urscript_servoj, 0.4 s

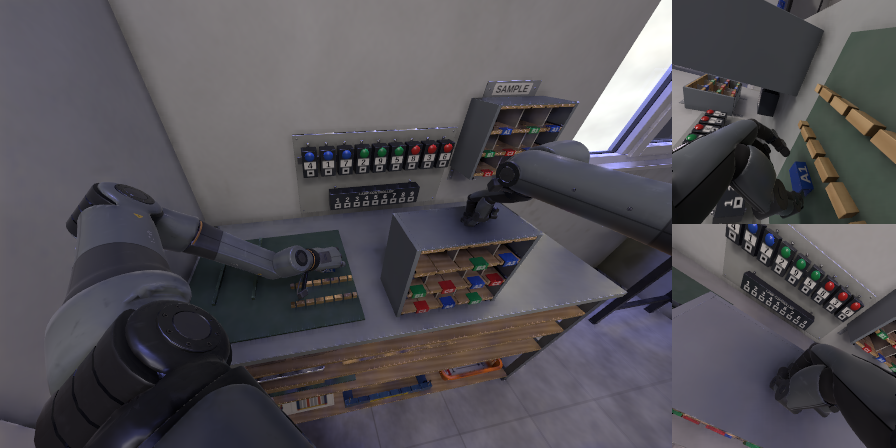R joints 100 32 -88 66 103 -57 15, 687 35 280, -14 -7 -99, 76 63 -16, 0, tips 37 65 99, 25 45 63, 6 40 65, -13 37 59. L joints 37 93 -85 107 -41 -21 92, 527 385 51, 44 39 -81, -77 62 -12, 33, tips 17 -12 124, 27 -80 125, 6 -44 75, -13 -40 67. Torso joints 726. Base. Head 37 38. Camera 112 51 644, 63 47 -61, 60 -80 0
servoj([1.7485, 0.5580, -1.5426, 1.1545, 1.7994, -0.9900, 0.2574]) # right
rq_move(255) # right
set_thumb([0.037, 0.065, 0.099]) # right
set_index([0.025, 0.045, 0.063]) # right
set_middle([0.006, 0.040, 0.065]) # right
set_ring([-0.013, 0.037, 0.059]) # right
servoj([0.6534, 1.6283, -1.4890, 1.8619, -0.7176, -0.3740, 1.5975]) # left
rq_move(167) # left
set_thumb([0.017, -0.012, 0.124]) # left
set_index([0.027, -0.080, 0.125]) # left
set_middle([0.006, -0.044, 0.075]) # left
set_ring([-0.013, -0.040, 0.067]) # left
set_torso([0.726])
set_base([0.000, 0.000, 0.0000])
set_head([0.6409, 0.6629])

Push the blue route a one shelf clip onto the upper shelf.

servoj([1.7249, 0.5109, -1.5630, 1.1016, 1.7993, -1.0113, 0.2326]) # right
set_thumb([0.036, 0.050, 0.114]) # right
set_index([0.025, 0.044, 0.064]) # right
set_ring([-0.013, 0.037, 0.060]) # right
servoj([0.6236, 1.5501, -1.4632, 1.7477, -0.7934, -0.3382, 1.6642]) # left
rq_move(166) # left
set_index([0.026, -0.080, 0.125]) # left
set_ring([-0.013, -0.040, 0.066]) # left
set_base([0.000, 0.000, 0.0002])
